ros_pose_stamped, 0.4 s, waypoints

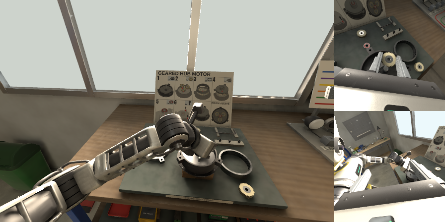R 296 -232 368, 21 96 -19, 96 -24 -13, 110. L 469 -92 118, 53 -53 -66, -71 -70 0, 37. Base. Camera 130 9 442, 86 8 -51, 10 -100 0
right_pose: {position: {x: 0.2959, y: -0.2315, z: 0.3681}, orientation: {x: -0.633, y: -0.442, z: -0.466, w: 0.431}}
right_gripper: {position: 0.1100}
left_pose: {position: {x: 0.4693, y: -0.0915, z: 0.1181}, orientation: {x: 0.840, y: -0.351, z: 0.382, w: 0.158}}
left_gripper: {position: 0.0368}
base: {forward: 0.0000, left: 0.0000, turn_left: 0.000}

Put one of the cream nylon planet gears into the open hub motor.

left_pose: {position: {x: 0.4691, y: -0.0916, z: 0.1076}, orientation: {x: 0.840, y: -0.351, z: 0.382, w: 0.158}}
left_gripper: {position: 0.0255}
base: {forward: 0.0003, left: 0.0000, turn_left: 0.000}
